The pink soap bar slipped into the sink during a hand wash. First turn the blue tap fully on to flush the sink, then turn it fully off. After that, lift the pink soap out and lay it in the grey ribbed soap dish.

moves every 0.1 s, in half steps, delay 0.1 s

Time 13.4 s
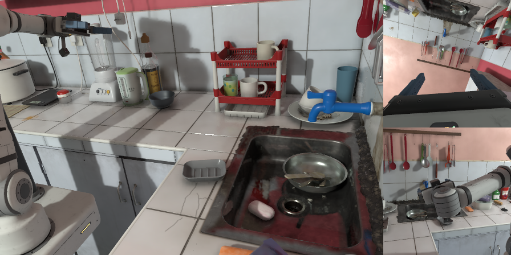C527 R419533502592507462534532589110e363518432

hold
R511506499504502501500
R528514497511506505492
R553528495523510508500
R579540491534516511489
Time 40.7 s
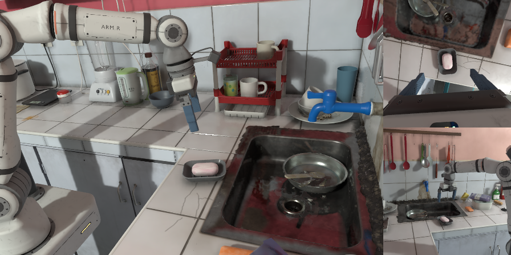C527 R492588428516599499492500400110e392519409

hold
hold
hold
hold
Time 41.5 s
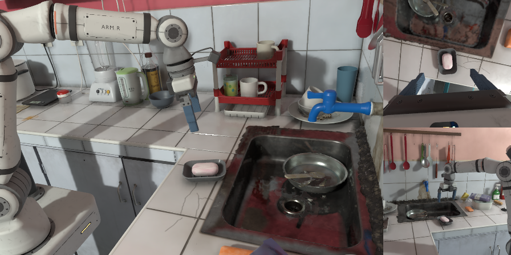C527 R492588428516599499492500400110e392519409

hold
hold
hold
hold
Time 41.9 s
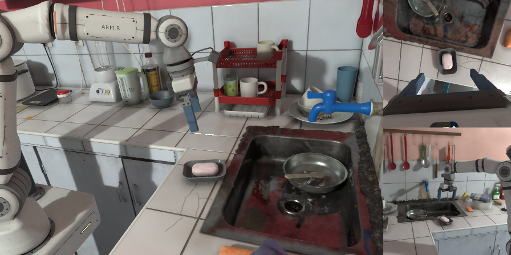C527 R492588428516599499492500400110e392519409

done
